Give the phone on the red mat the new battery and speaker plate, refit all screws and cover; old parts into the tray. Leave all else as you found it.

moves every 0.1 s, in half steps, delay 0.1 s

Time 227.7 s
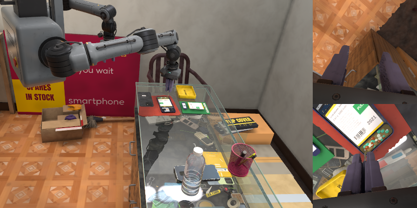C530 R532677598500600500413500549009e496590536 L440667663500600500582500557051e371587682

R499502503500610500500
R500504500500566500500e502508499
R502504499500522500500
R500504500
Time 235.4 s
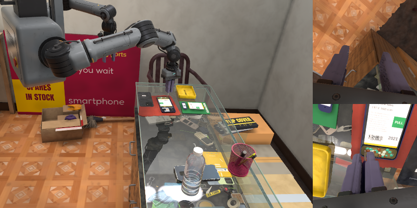C530 R532678598500600500418500442009e494583537 L440667663500600500582500557051e371587682

R500504500500386500500e499500503
R497504499500384500500e500500500
R497504499499382498500e501504502
R497504499500382500500e501504502
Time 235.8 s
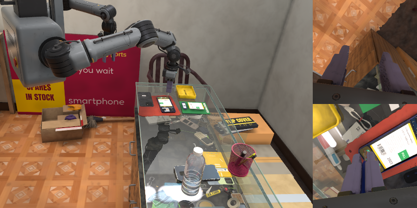C530 R532678598500600500492500400009e494583537 L440667663500600500582500557051e371587682

R497504499498380501500e501506502
R497504499498382501500e500504500
R497504499498382501500e500502500
R497504499500382500500e501502502
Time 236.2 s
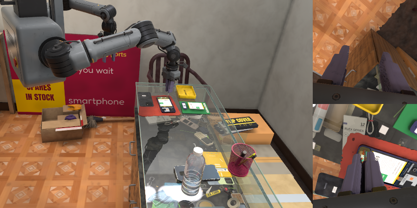C530 R532678598500600500565500424009e494583537 L440667663500600500582500557051e371587682

R497504499500382500500e500498500
R499504498498382501500e498500501
R499504498498382501500e501506502
R497504499498382501500e502506499
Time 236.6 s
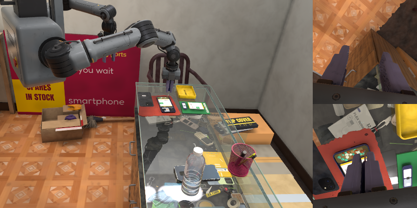C530 R532678598500600500600500504009e494583537 L440667663500600500582500557051e371587682

R497504499500390500500e503506501
R497504499500402500500
R500504500500434500500
R500504500498474501500
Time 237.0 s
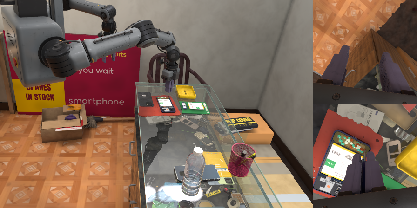C530 R532678598500600500564500576009e494582537 L440667663500600500582500557051e371586682

R498504501500494500500
hold
hold
hold
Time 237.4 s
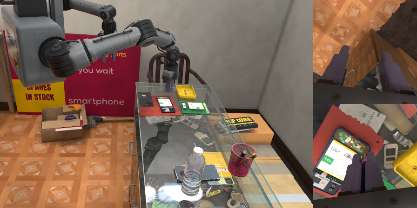C530 R532678598500600500555499584009e493582537 L440667663500600500582500557051e371586682

hold
hold
hold
R499498498
R499492498
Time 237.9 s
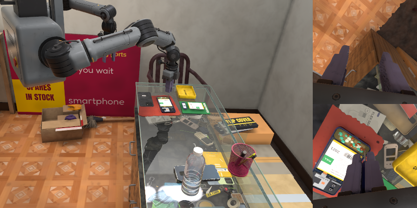C530 R532678598500600500555500584009e494582537 L440667663500600500582500557051e371586682

R500488500
R500488500
R498492501
R497494499
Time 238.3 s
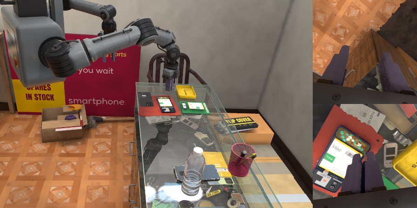C530 R532675598500600500555500584009e493580537 L440667663500600500582500557051e371586682

R489498485
R479500471
R469502458
R464500452
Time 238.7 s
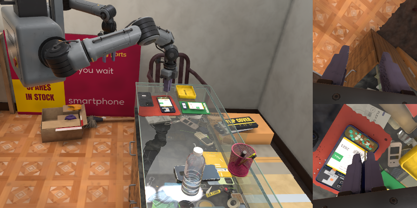C530 R528675594501600500555499583009e495578532 L440667663500600500582500557051e371586682

R463502450
R464502452
R468502456
R476504465
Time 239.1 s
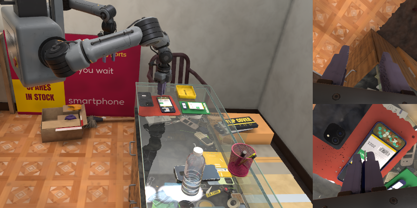C530 R520675583501600501555499583009e498575519 L440667663500600500582500557051e371586682

R487510482
R497514495
R502512499
R505506502
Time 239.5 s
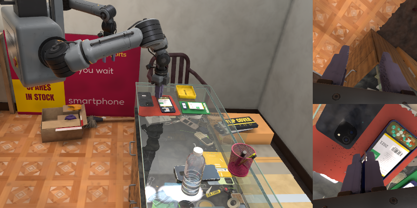C530 R518678580500600500555500583009e499575514 L440667663500600500582500557051e371586682

R507502501
R507498501
R507496501
R505494502
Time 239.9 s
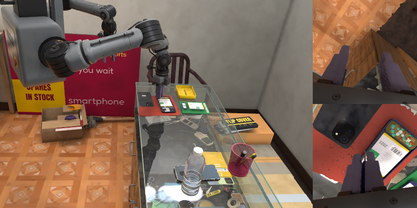C530 R519678580500600500555500583009e499575515 L440667663500600500582500557051e371586682

R503486501
R500480500
R498486501
hold
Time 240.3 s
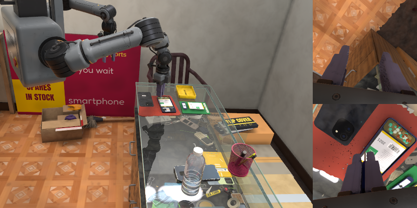C530 R520675580500600500555499583009e499574514 L440667663500600500582500557051e371586682

R500500500
hold
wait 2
R499500503500528500500
R499500507500560500500
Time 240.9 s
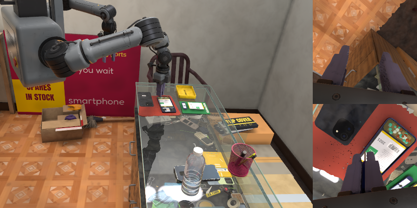C530 R519675580500600500555500583009e499574515 L440667663500600500582500557051e371586682

R500500509500586500500
R499500510500602500500
R499502510500610500500
R500500512500612500500
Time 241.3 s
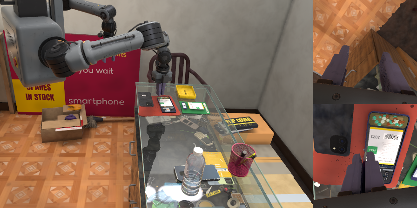C530 R519675582500600500593500536009e500578515 L440667663500600500582500557051e371586682

R500500512500610500500
R500500512500610500500e500510509
R500500512500612500500e497500511
R500500512500612500500e497498511
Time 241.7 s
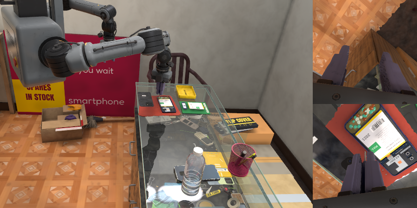C530 R519675584500600500589500454009e501583516 L440667663500600500582500557051e371587682

R499500510500612500500e499502510
R500500512500612500500e497498511
R500500512500610500500e497500511
R500500512499612498500e495496512
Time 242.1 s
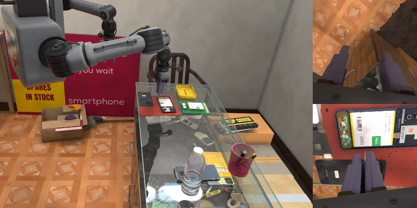C530 R519675587500600500522500402009e501583519 L440667663500600500582500557051e371586682

R500500512499612498500e497502511
R500500512500612500500e497500511
R499500510500612500500e497500511
R500498512500612500500e498500508
